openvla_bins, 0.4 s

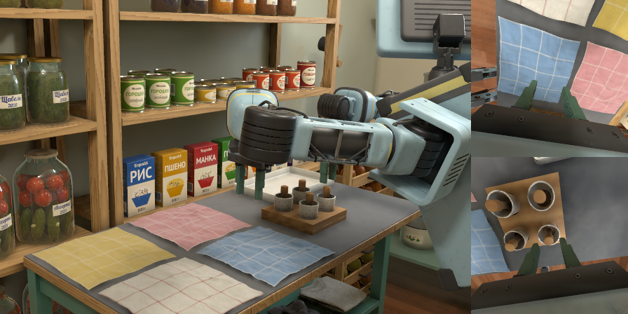R 269 59 1593, -3 97 24, 63 -17 76, 40. L 34 86 1357, -3 97 25, -75 -19 63, 49. Base. Camera 575, 3 -97 -25

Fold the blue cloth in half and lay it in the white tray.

137 119 131 129 81 117 99 127 131 121 128 128 128 113 128 128 128
